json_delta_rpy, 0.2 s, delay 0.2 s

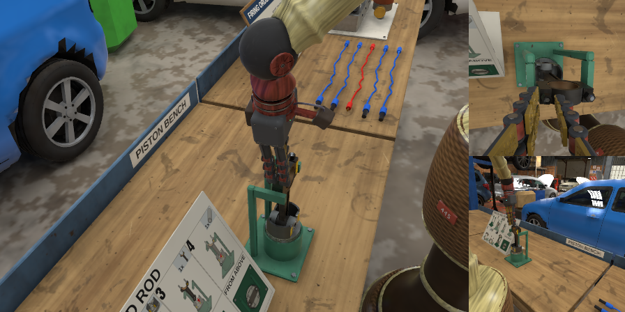R 618 -46 294, -14 -14 -98, -63 -75 20, 21. Base. Camera 845 473 814, -20 -73 -65, -95 30 -5

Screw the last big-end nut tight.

{"arm": {"position": {"x": 0.4, "y": -0.9, "z": 0.6}, "rotation": {"roll": 4.3, "pitch": 2.7, "yaw": 24.1}}}
